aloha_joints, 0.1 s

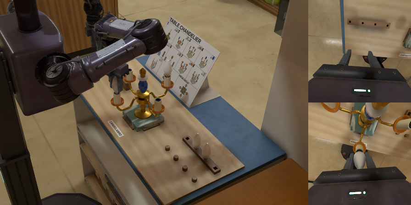R joints 113 13 -106 118 -72 15 174, 349 -1 1036, 1 -1 -100, 34 -94 2, 33. L joints 130 69 -137 112 -76 9 -51, 420 364 1010, 0 0 -100, 1 -100 0, 52. Torso joints 792. Base. Camera -199 -1228 2022, 40 67 -62, 86 -50 1
[2.264, 1.199, -2.399, 1.947, -1.328, 0.155, -0.896, 0.47, 1.970, 0.235, -1.842, 2.055, -1.251, 0.254, 3.028, 0.30, 0.792, 0.000, 0.000, 0.000]

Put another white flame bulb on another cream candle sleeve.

[2.264, 1.199, -2.399, 1.947, -1.328, 0.155, -0.896, 0.47, 1.969, 0.241, -1.841, 2.064, -1.246, 0.245, 3.032, 0.44, 0.792, 0.000, 0.000, 0.000]
